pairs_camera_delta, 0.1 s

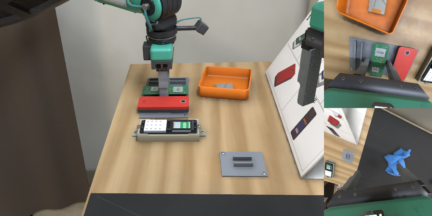R 209 9 434, 4 86 51, 47 43 -77, 110. L 7 -52 938, 5 85 52, -6 52 -85, 53. Camera 452, -5 -86 -51

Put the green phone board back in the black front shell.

R: position x=+0 y=+0 z=+0 rotation rx=+0.0 ry=+0.0 rz=-0.1 | L: position x=+0 y=+0 z=+0 grip=-40
